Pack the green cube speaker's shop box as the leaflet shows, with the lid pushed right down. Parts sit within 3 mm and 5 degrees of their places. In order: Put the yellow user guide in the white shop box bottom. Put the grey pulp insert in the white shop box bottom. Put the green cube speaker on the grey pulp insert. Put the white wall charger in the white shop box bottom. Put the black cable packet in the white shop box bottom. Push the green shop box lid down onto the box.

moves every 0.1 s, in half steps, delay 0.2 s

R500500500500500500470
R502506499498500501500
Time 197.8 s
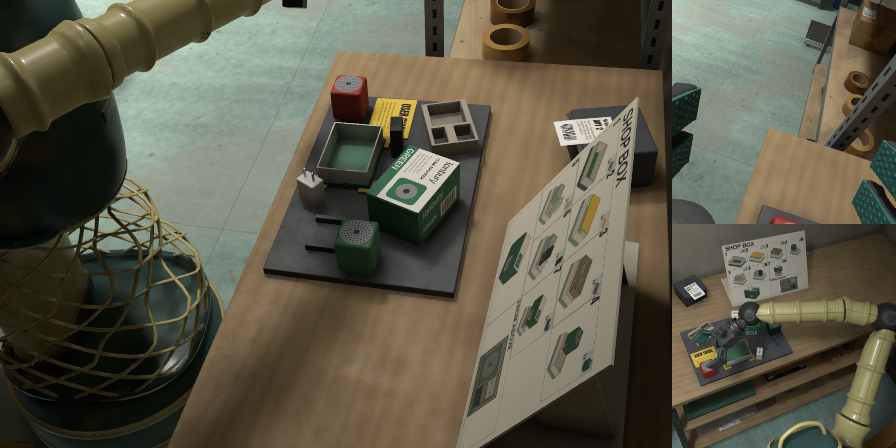C546 R472669554511556582599504484112e386627417

R503514495494500500500
R507528489488502502500
R512546484480504504500
R516564476474504504500
R521574473470506503500e504460541
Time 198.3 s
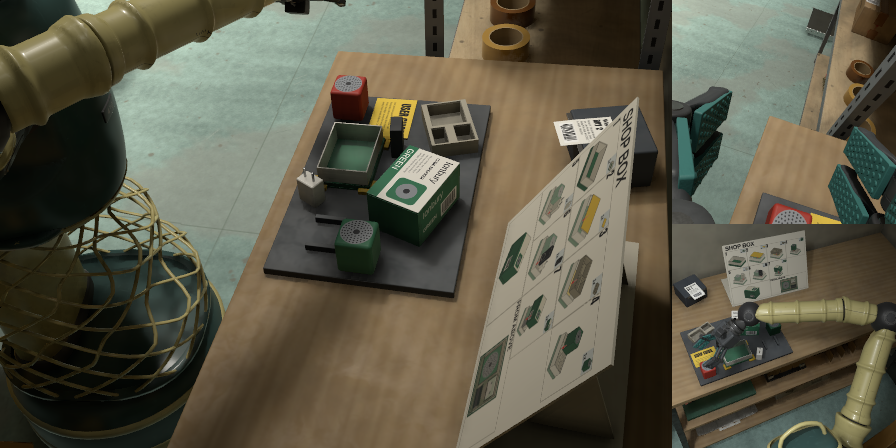C546 R474673552512561579598504482082e386626419

R522578468468506504500e508458548
R522578468466506504500e511452557
R518572471468506504500e514454559
R518564476471506502500e516460558
R514550479478504503500e513468548
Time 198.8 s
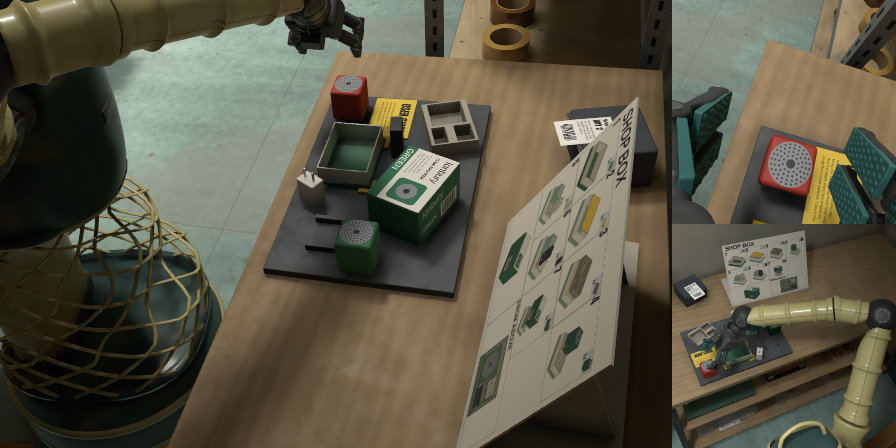C546 R479693544512580559597502477082e387615429

R509532487484502501500e509478535
R504516493490502501500
hold
R500502500
hold
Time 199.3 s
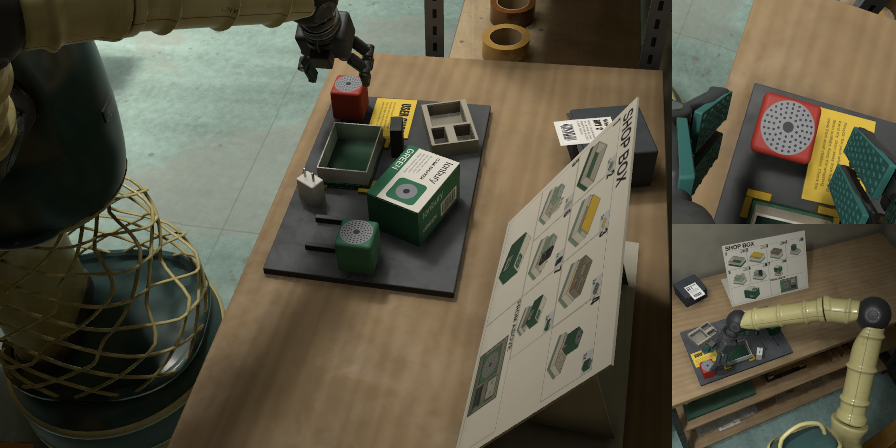C546 R482703540512588546597500474082e391609439

hold
hold
R501508504
R500518506
R501534510
R502546514499498498500
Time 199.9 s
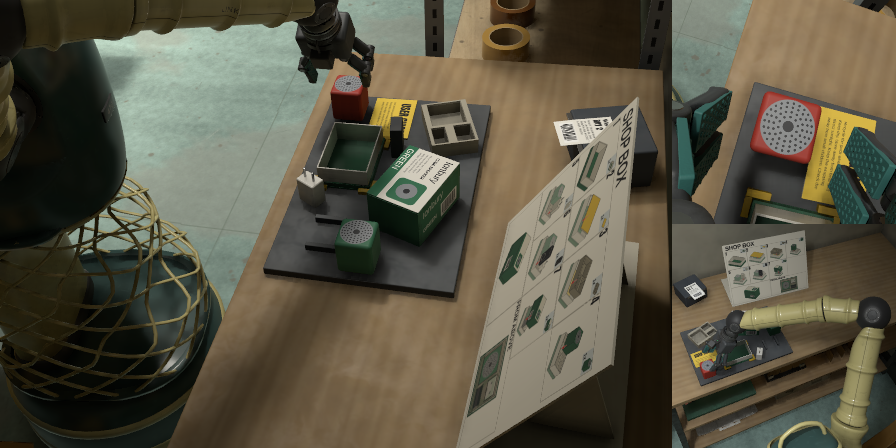C546 R482704540512588546597500474082e391609440

R502552514e531514512
R502552514
R500542513
R497532511
R492518509500500500500
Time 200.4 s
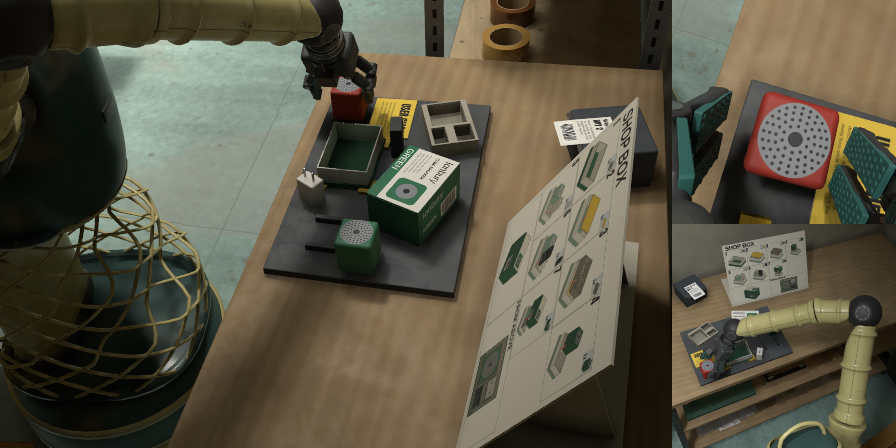C546 R482716543512588545597500475082e397611443

R489508505
R489502505
R488500508
R486500508
R485498507
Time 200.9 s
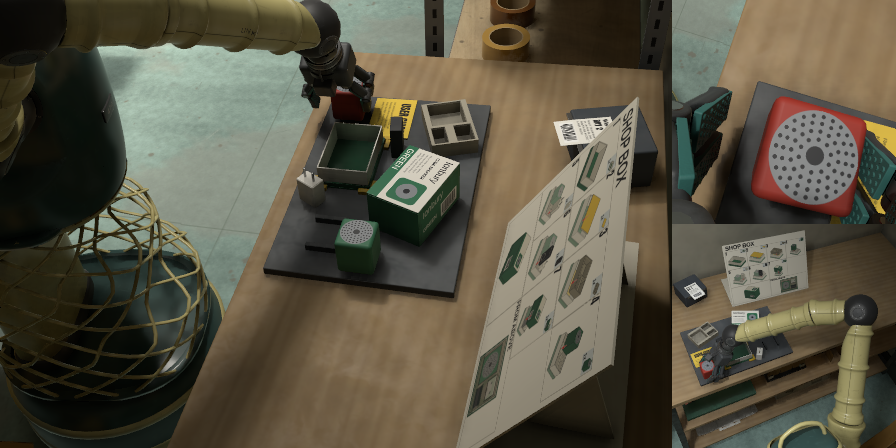C546 R481721545512588545597500475082e399611445

R491498505
R495500504
hold
hold
R498500501
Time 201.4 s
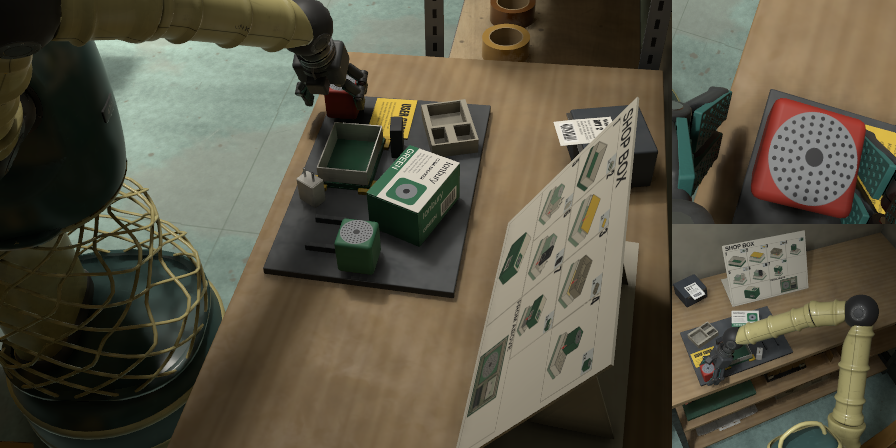C546 R478721547512588545597500475082e398609446

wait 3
R502496499
R505492496
R508478493e493506485
R509462489
R510442486
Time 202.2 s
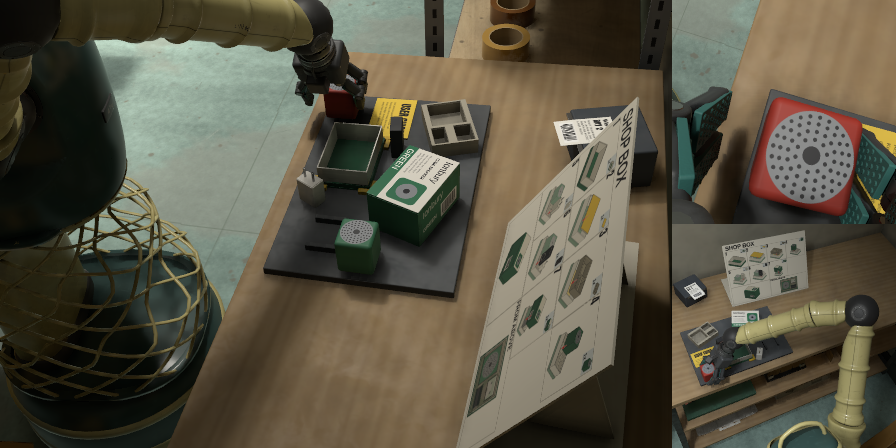C546 R478720547512588545597500475082e398609446

R510428486
R518432482498498501500e478494488
R530448474494498502500e493500492
R549474462492498502500
R561498454492496502500
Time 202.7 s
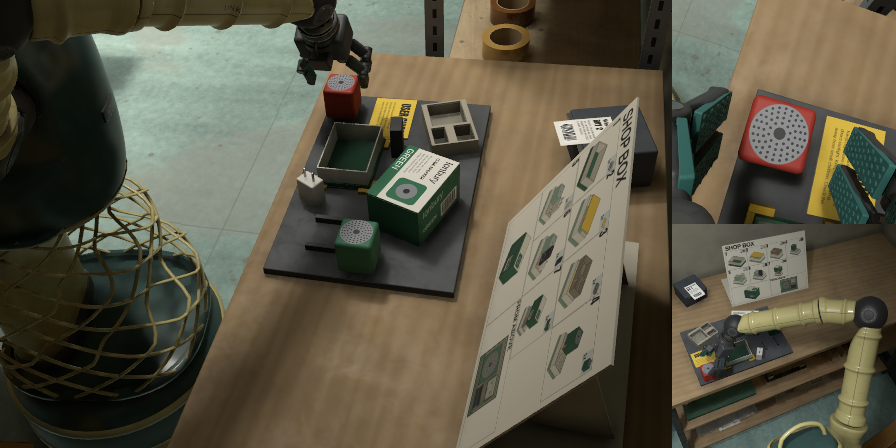C546 R481706543512588545597500475082e392608442

R563516452490496503500
R559520453490498501500e533520507
R542516466492498500500e525516505
R527510479
hold
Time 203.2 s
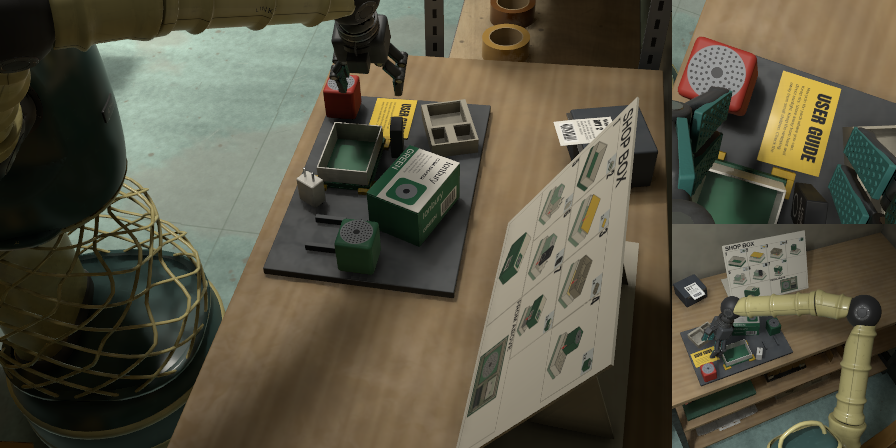C546 R496704531508592538598500478082e398612443

hold
R501498502
hold
R500502500
R498510501
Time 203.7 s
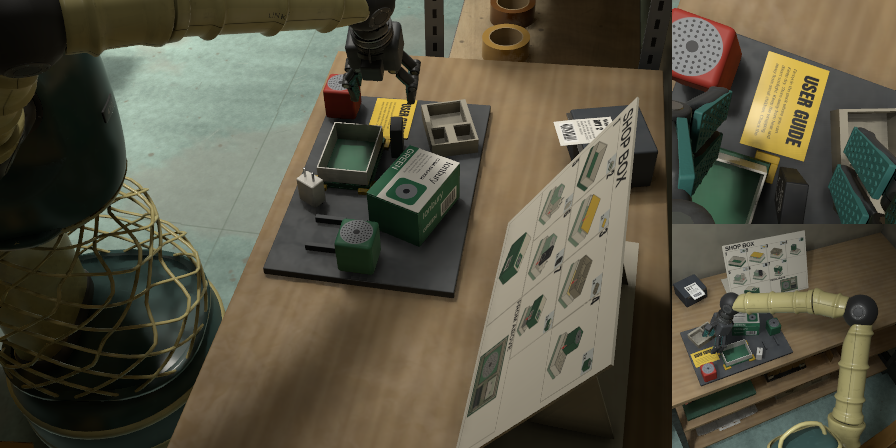C546 R499705528508593537598500479082e400613443

R498518501
R499534498
R499548498e516514497
R501550502e519516500
R500548508e520514504
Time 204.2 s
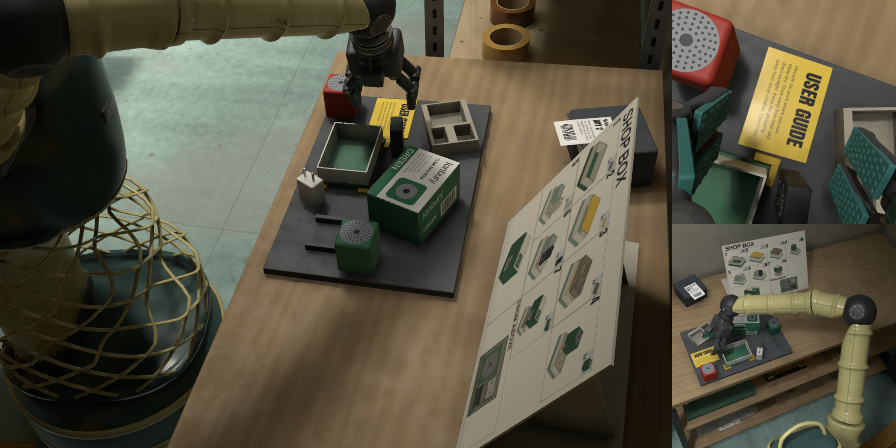C546 R499708528508593537598500479082e401614443

R502540512e519512509
R502534512e517508509
R500526508e514508506
R500518506e512506505
R500512506e507504504
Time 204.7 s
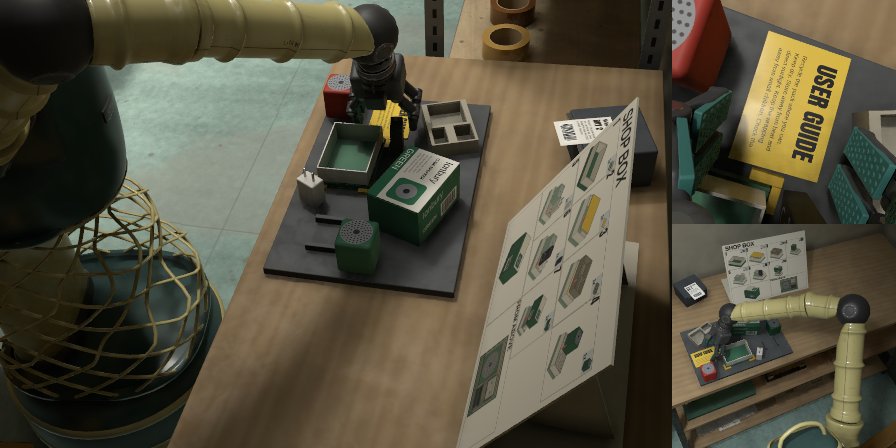C546 R500722529508593537598500479082e407618444

R501508504e506502505
R501504502e502502501
hold
hold
R500500500500500500482
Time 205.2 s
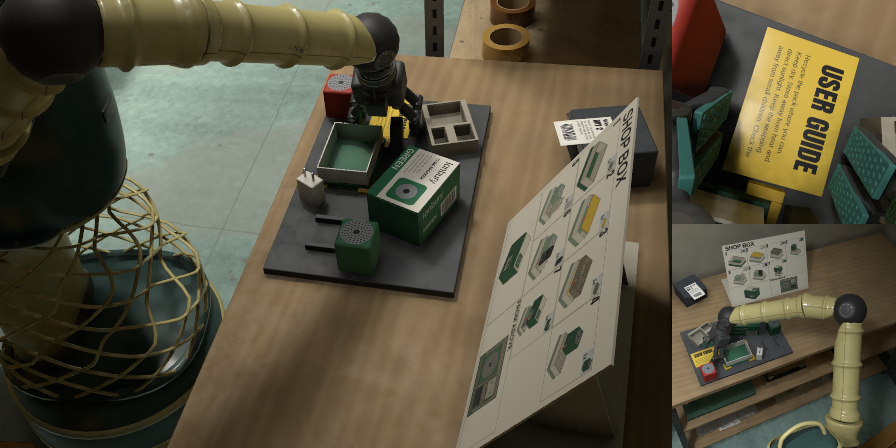C546 R500725531508593537598500479082e408619445

hold
hold
hold
R501498502
R501492502
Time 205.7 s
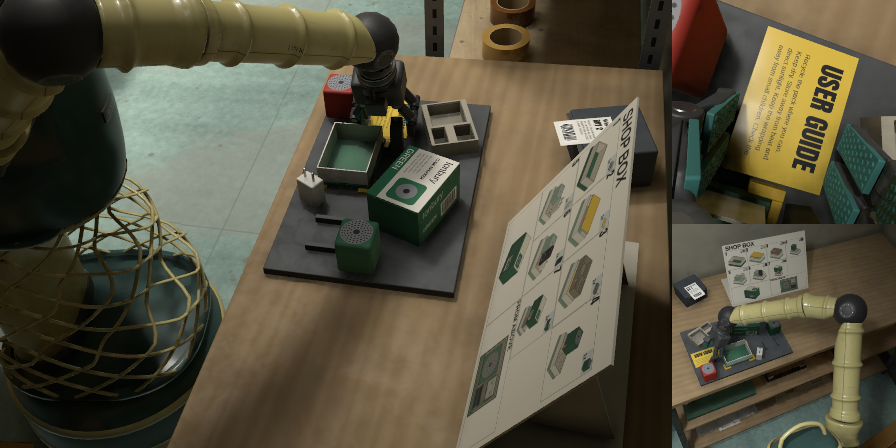C546 R500725530508593537598500479073e408619445

R501476502
R500456500
R498436501e479482498
R498422501498500501500e474480497
R495424491
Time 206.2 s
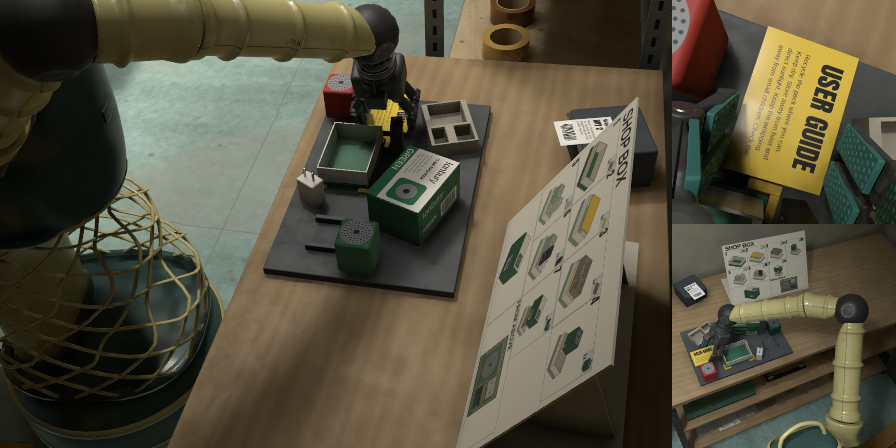C546 R500720530508593537598500479073e406617445

R487434479496500501500
R474458462492500502500
R462482445490502503500e453482477
R458498438490502503500e453488470
R458506438490502503500e457490475
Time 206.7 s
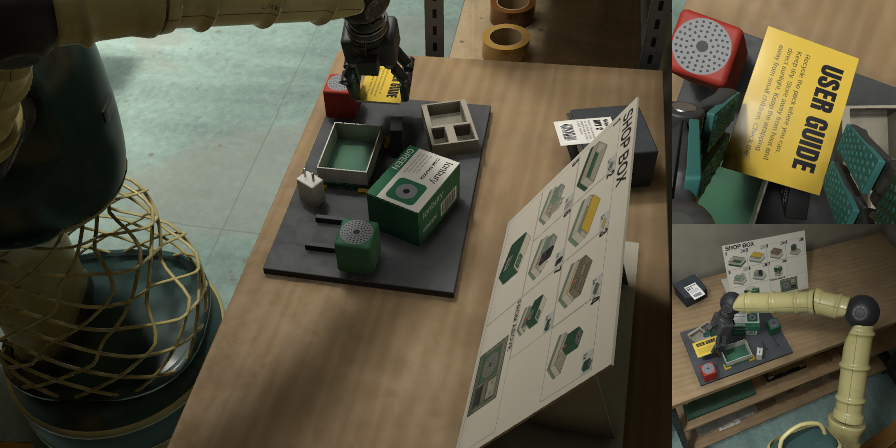C546 R498703527508593535598500479073e397610444

R466510450490502503500e466492483
R476508468492500502500e478494490
R488504481494500502500e488496495
hold
R498500501
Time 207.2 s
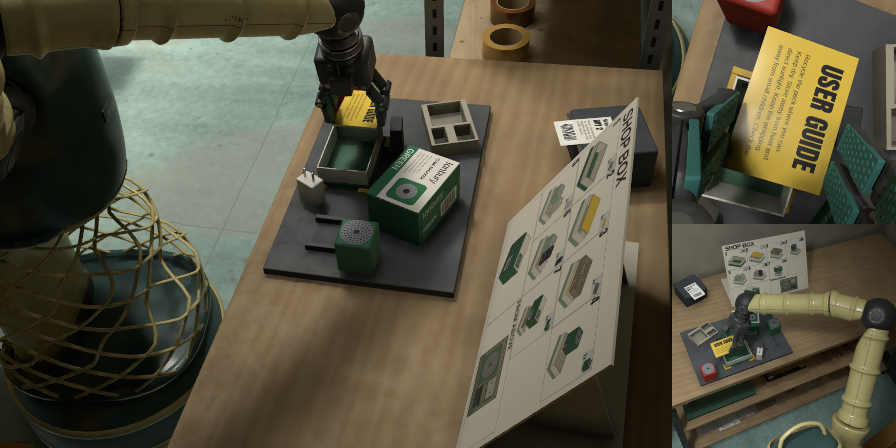C546 R487704512506596527597500477073e387608437

hold
hold
R497502497496500501500
R495502491489500503500
R490502486481500506500
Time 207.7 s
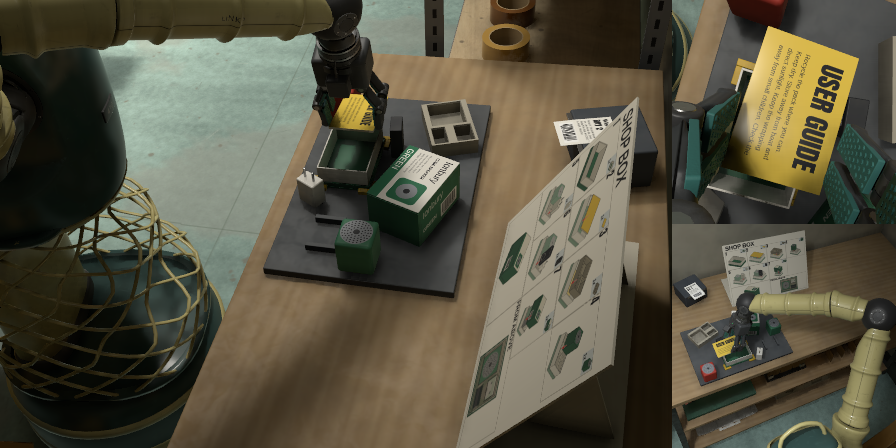C546 R487704511506597526597500477073e386608437

R485504484473498506500
R485508484471498507500
R487512485475500508500e510476547
R491520490485500505500
R496528493492498502500
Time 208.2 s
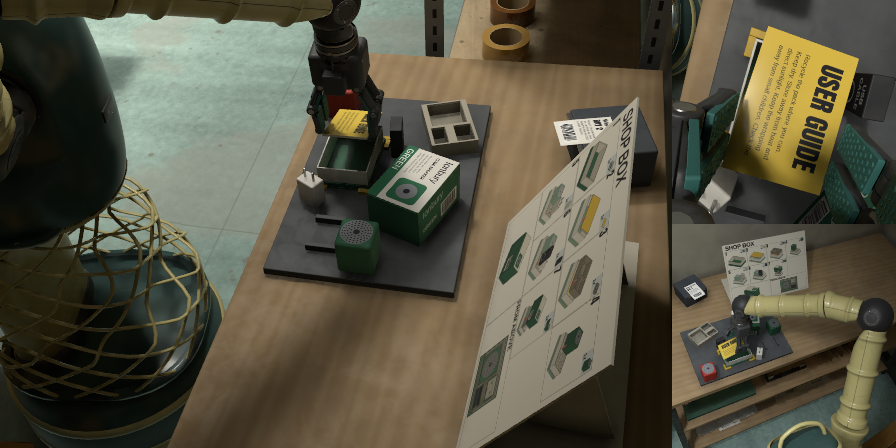C546 R484705507502599510597500478073e386601448

R498532499
R500532500498500501500
R500530500e513508500
R500524500
R499516502
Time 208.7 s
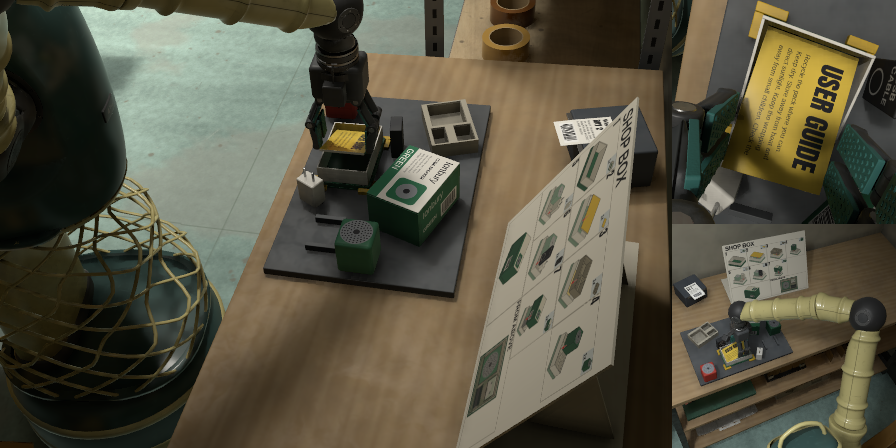C546 R483712505498600500598502478073e390600453

R499508502
hold
hold
R500500500500500500511
hold
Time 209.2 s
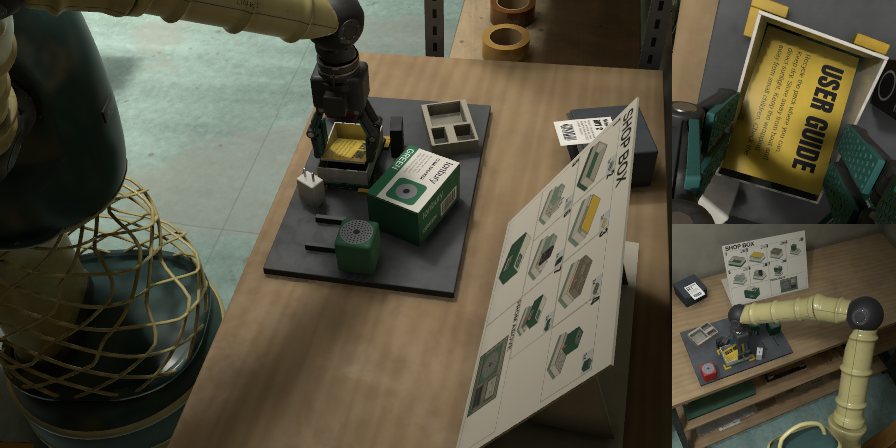C546 R482716505499600500598501478073e392601452

hold
hold
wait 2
R500494500
R500486500502500499500
R506472498506498498500
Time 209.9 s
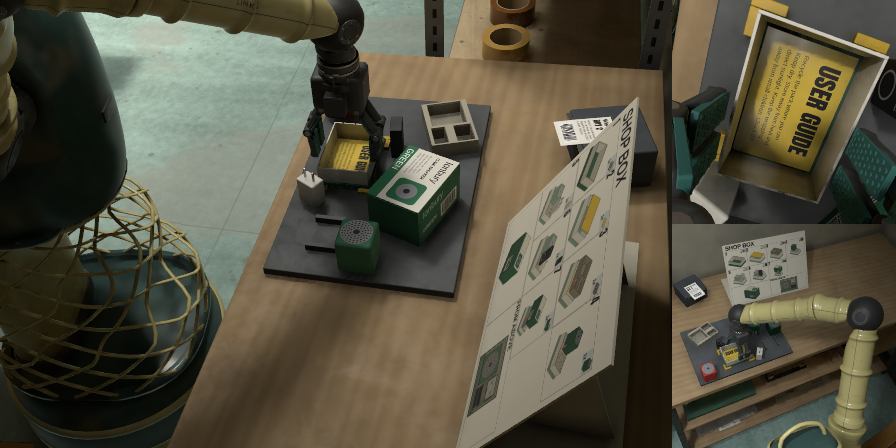C546 R483716505499600500598501478084e392601452

R516462499510494499500
R537462505518490499500e507532456
R562468510524486497500e526550448
R584480514529482498500e550566451
R600490520532480496500e567578461
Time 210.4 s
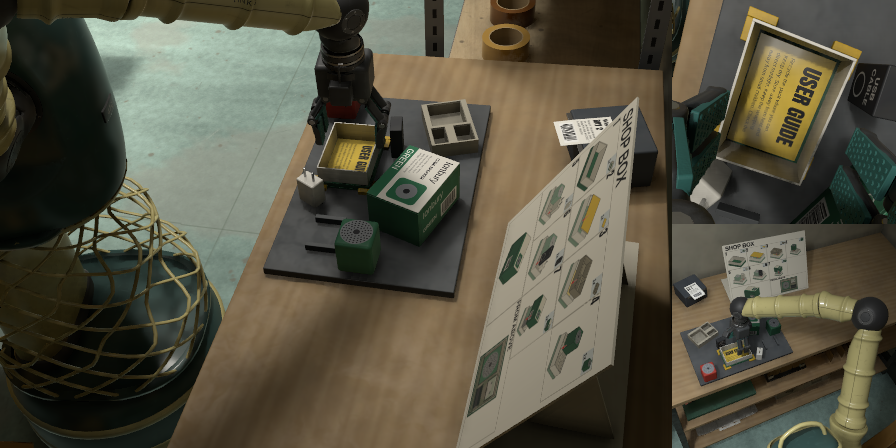C546 R486709506500600508598502482084e390604447

R607498522535482498500e577586470
R608500519535482498500e580590480
R598500518530484497500e572582491
R583500519526486496500
R558498514520490496500
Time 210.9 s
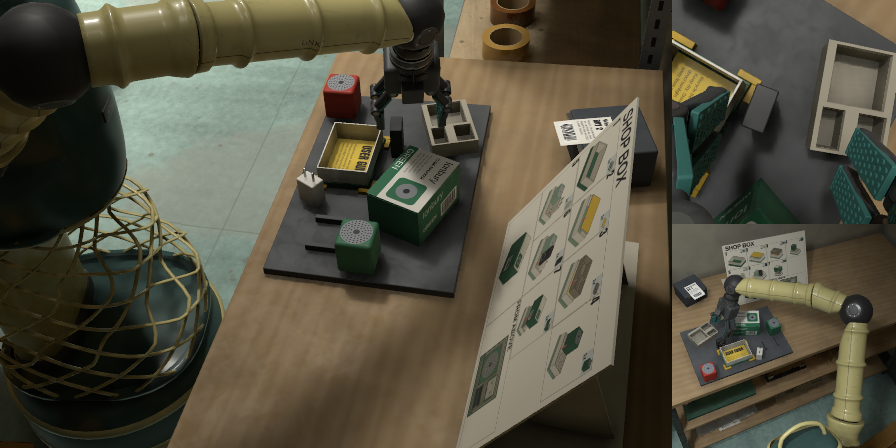C546 R512706510497593536600503500084e408624438

R538498509514494498500
R518498505
hold
hold
hold
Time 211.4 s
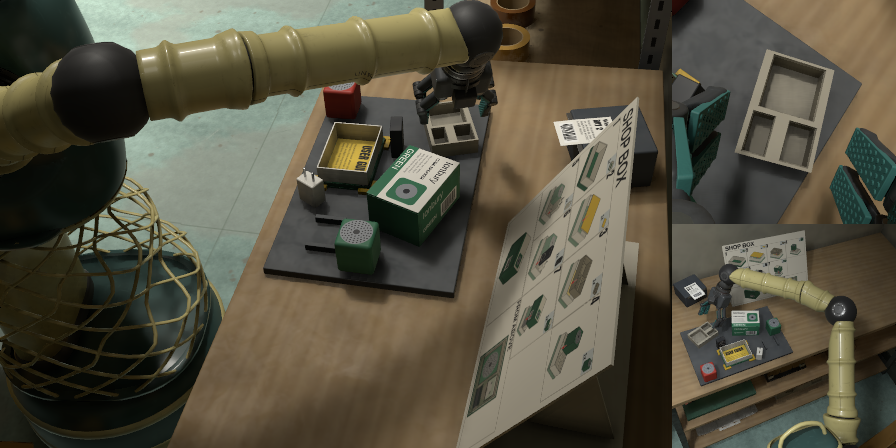C546 R526705512495587549600501509084e419636439

R499504502500500500460
R499508504500500500460
R500514506500500500460
R499520509500500500460
R499524509500500500480
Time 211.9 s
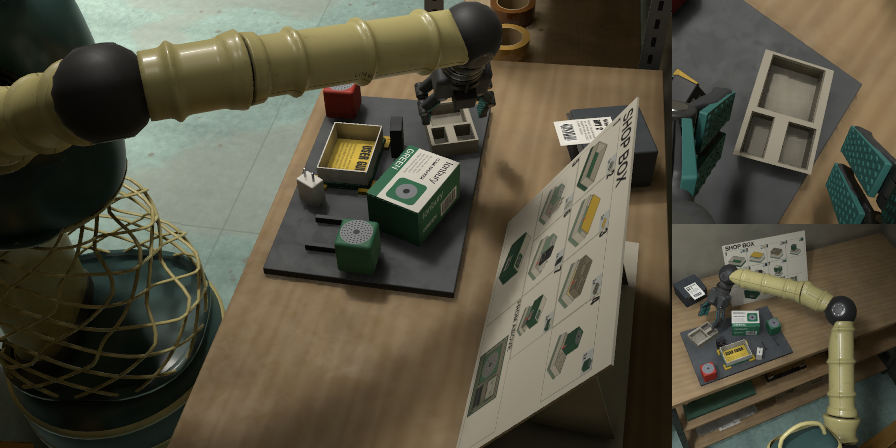C546 R526706513495587550600500509068e419636439

R499526509
R497528511e505514496
R497532511
R499532511
R499528511
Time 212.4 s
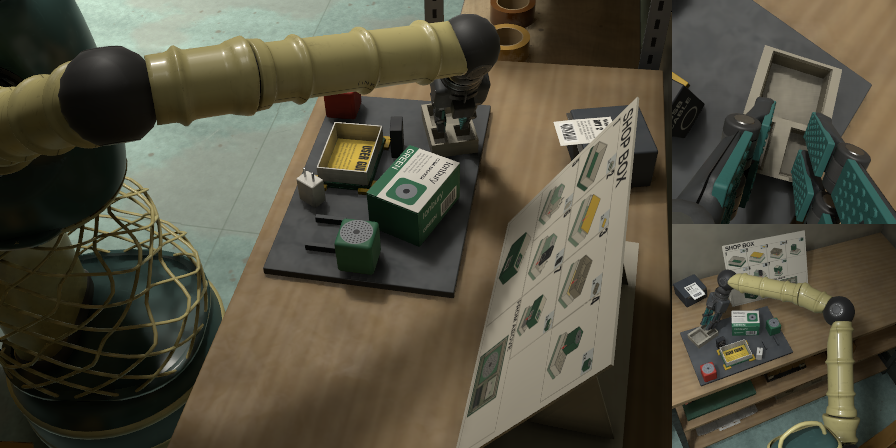C546 R526713515495587550600500509025e421638439

R499520509
R499512504
hold
hold
hold
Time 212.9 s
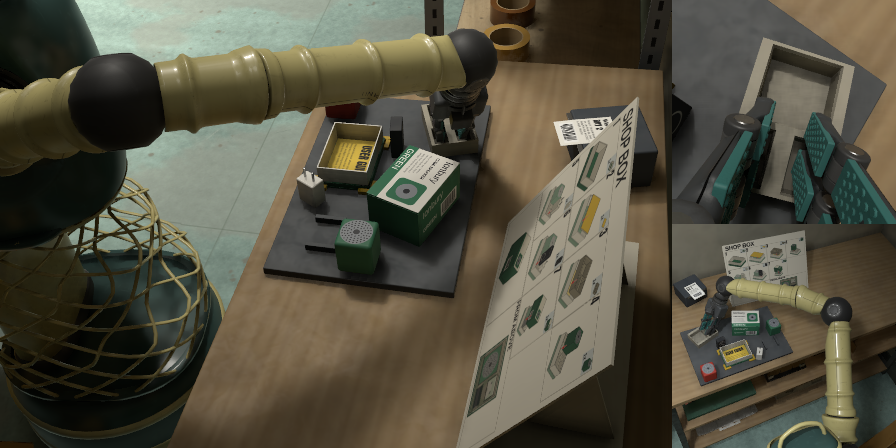C546 R526719517495587550600500509025e422640440

hold
R500500500499500498484
hold
hold
hold
hold
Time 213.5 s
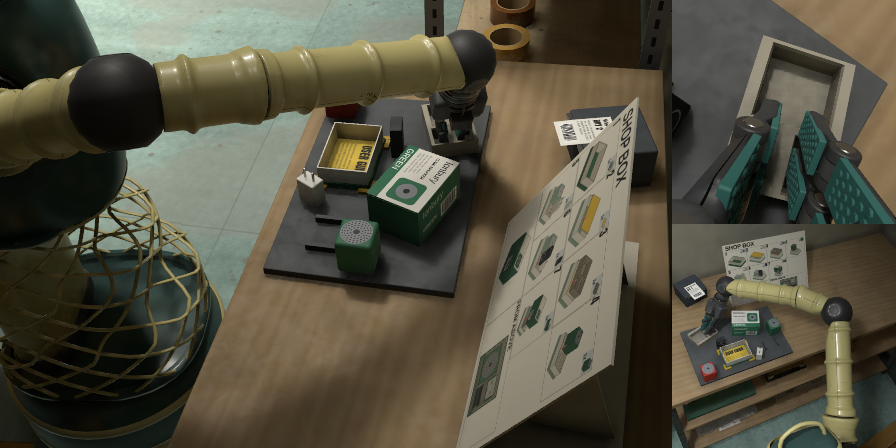C546 R526720517496587549600500509016e422640440

R499492502500502500493
R499482502
R500462500500504500500
R498444501500508500500e485478498
R489432497500514500500
R475430493500516500500
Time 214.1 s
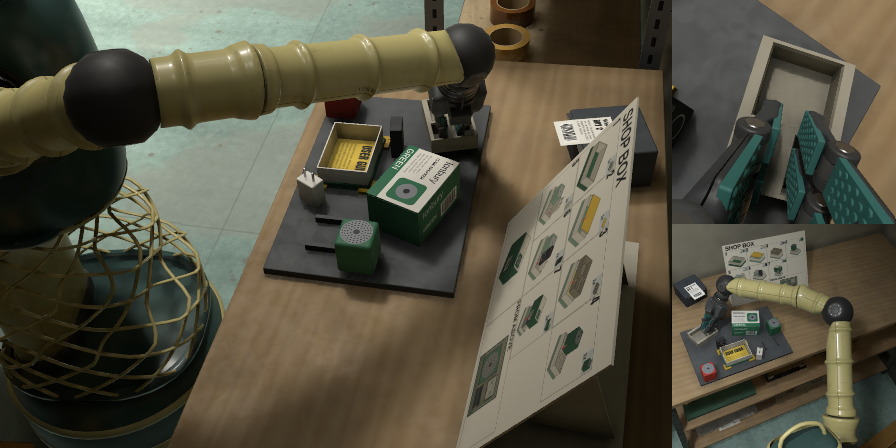C546 R526717517496587550600500508015e421638440

R453442489500518500500
R433464485501518502500e430462461
R416484478501520502500e417470448
R406496474501518502500e410472446
R409502476501516502500e415476453
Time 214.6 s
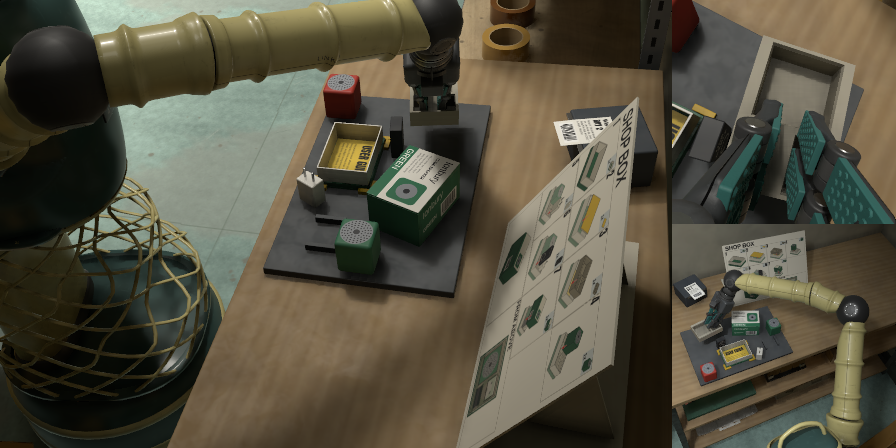C546 R516701515504587550600500491015e408627434

R419502481498514501500e426480462
R443502486499510502500e446486475
R466500492501506502500
R484502496
hold
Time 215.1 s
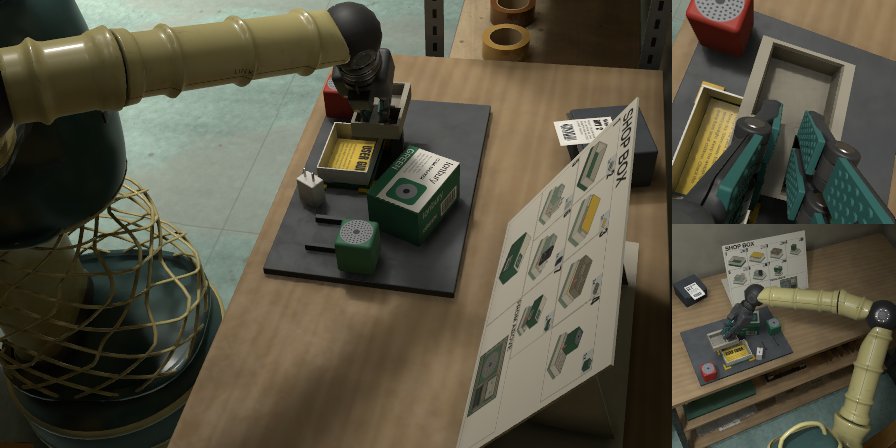C546 R495700509512587549597500477015e387621423

hold
R501500502
R498500501
R493502498499500498500
R486506494501500496500
R471510488502500493500
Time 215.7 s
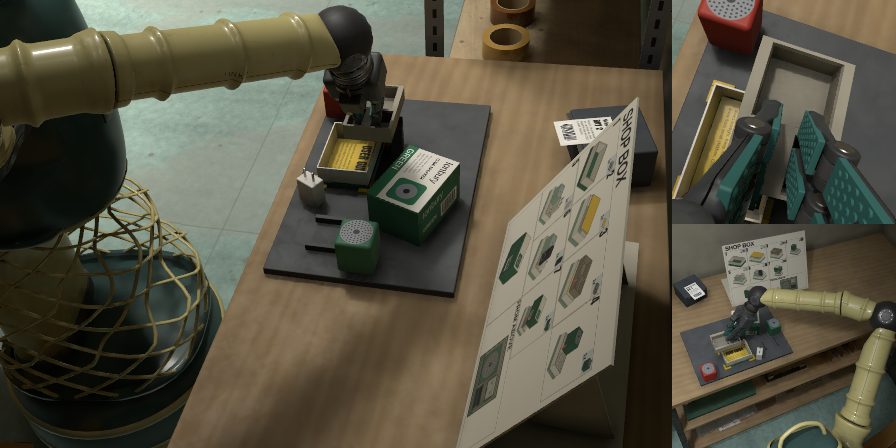C546 R493701508512587549597501476015e385621422

R461514481503500491500
R456516480503500491500e452520458
R461520483502500493500e460520464
R474520489501500496500e476516476
R486520494e487510485
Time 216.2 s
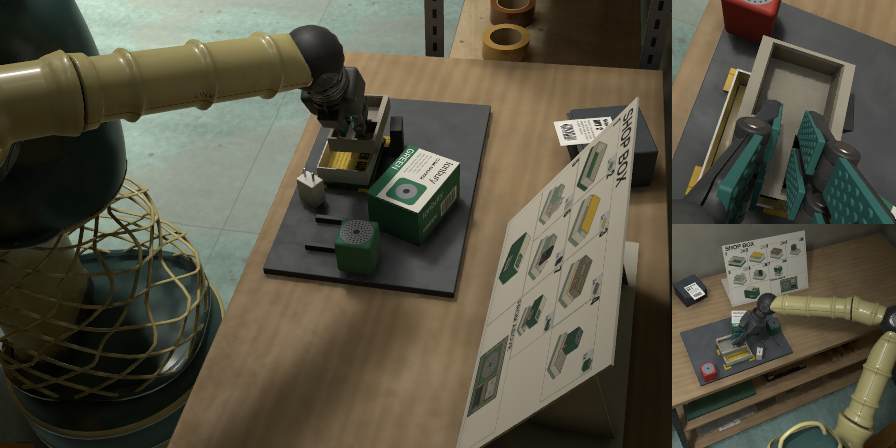C546 R485704505518585550597494475015e376624415

R493516496
R493514498
R496514499
R500514500499500504500
R505518503497500509500
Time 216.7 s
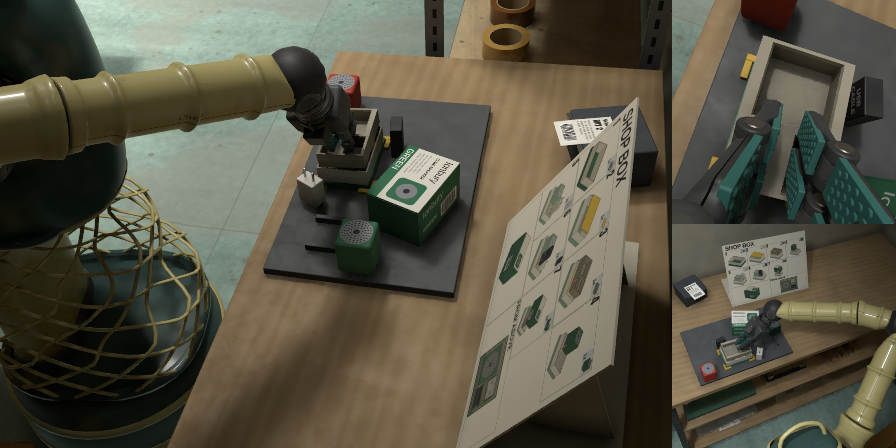C546 R481709503519584551597493475015e372626411

R506524505495500512500
R503526503497500509500
R502524501497500505500
R502520499
R501514502
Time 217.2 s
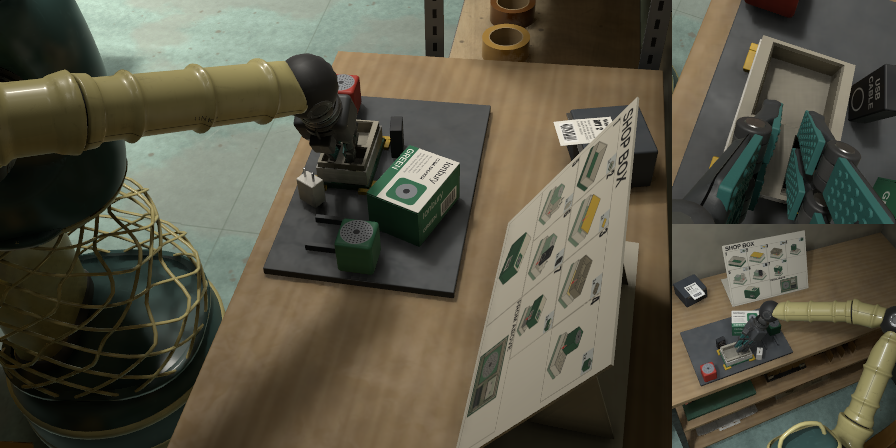C546 R481714503514586549597499475015e377626414

R498506501
hold
hold
R500502500501500502510
R501502502500500500509
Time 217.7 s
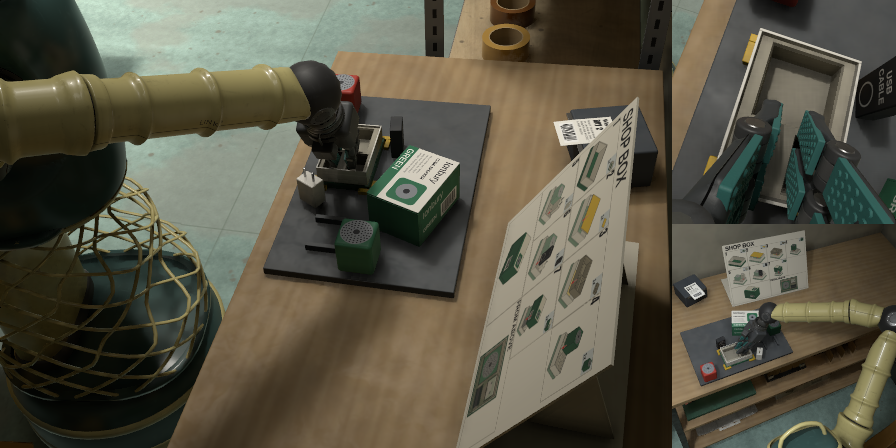C546 R481718503513587548597499475015e379626415

R501502502500500500500
hold
hold
R500494500e498504494
R499488498
R500476492
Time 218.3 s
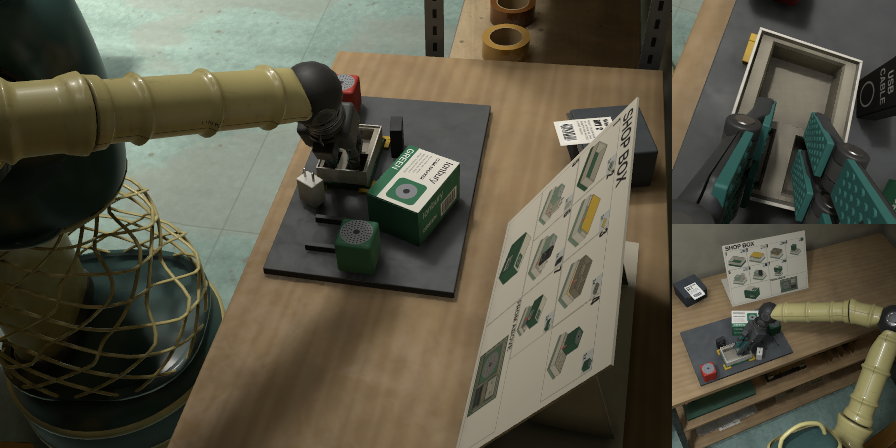C546 R482718503512587548597500476024e379626415

R499464484
R500458465
R500460446e466512477
R501466427e461522468
R502474411498502501500e460526466
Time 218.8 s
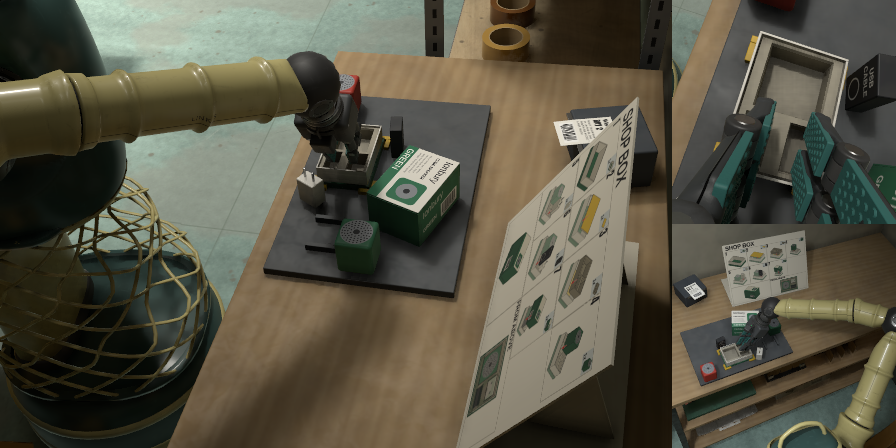C546 R481711498512587548597500476024e375625413

R502478405e463526467
R502480403e466526471
R504480403498500501500e468526472
R504480403e472526475
R504480403e475524478
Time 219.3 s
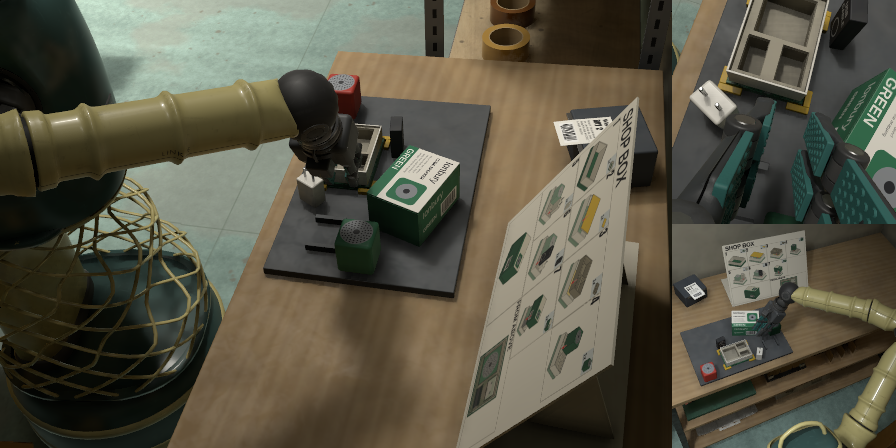C546 R482704475513587548597500475024e364632404

R502482405496502501500e478522482
R503482413e483518486
R503484426e488514489
R503488447
R502494466
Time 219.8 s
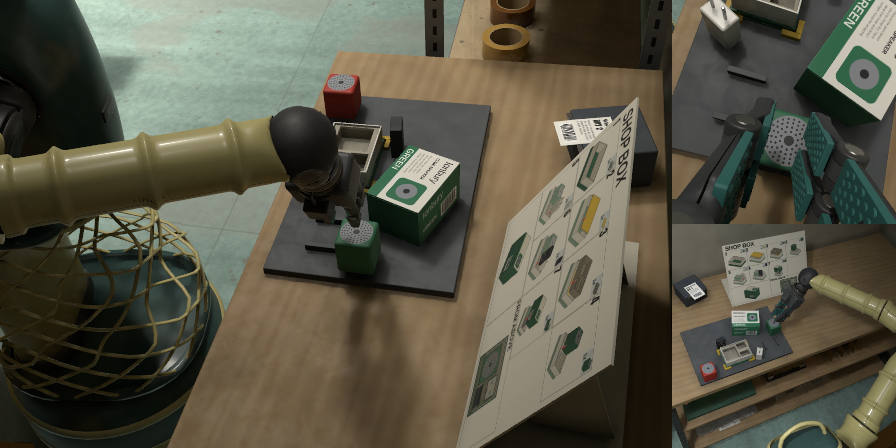C546 R482698449513587547597500474024e357639398

R500498485
hold
R501498502
hold
hold
